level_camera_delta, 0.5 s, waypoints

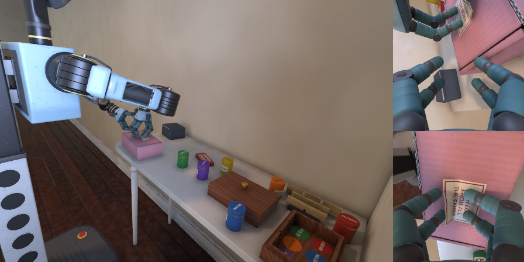R -259 372 948, -11 99 -10, 69 15 71, 30, tips 19 -31 130, 19 16 127, -19 14 127, -19 -25 130. L -320 353 1051, 87 45 -20, -48 88 -9, 42, tips 18 30 131, 19 -29 131, -19 -29 131, -19 29 131. Base. Camera 1217, 3 32 95, 100 -10 0

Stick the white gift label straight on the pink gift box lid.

R500502500499500500471t500518498i500489498m500490498r500520496 L500502500500500500506t500505501i500500500m500500500r500500500 B500500500
